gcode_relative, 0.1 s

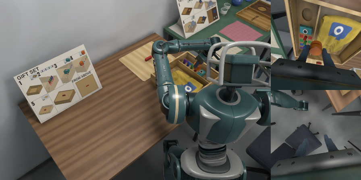R 311 -311 177, 1 -1 -100, 96 27 0, 55. L 456 17 155, 24 20 -95, -65 76 0, 43. Base. Camera -618 383 1172, 64 1 -76, 2 -100 1

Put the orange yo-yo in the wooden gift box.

T2 G91 G1 X-2.4 Y-14.4 Z-0.7 A0.0 B0.0 C0.0 S38.0
